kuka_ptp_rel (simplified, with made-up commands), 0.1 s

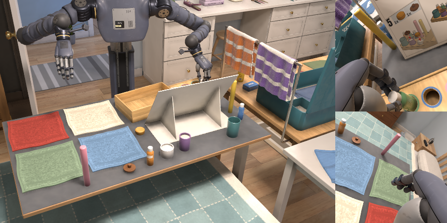R joints 59 60 -41 115 59 -88 41, 540 -300 293, 0 0 -100, 100 0 0, 96, tips 15 -12 123, 21 106 124, 4 106 125, -13 107 122, -28 104 102. L joints -28 58 10 136 20 -81 66, 374 396 101, 1 3 -100, -85 -52 -2, 13, tips 15 -32 124, 23 -59 125, 7 -60 125, -10 -42 56, -22 -42 51. Torso joints 732. Base. Camera 2054 -226 1004, -82 21 -53, 23 97 3

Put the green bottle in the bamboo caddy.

L: PTP_REL {A1 0.03, A2 -0.14, A3 -0.30, A4 -0.20, A5 -0.30, A6 0.23, A7 0.01}
L: GRIP(0.4)
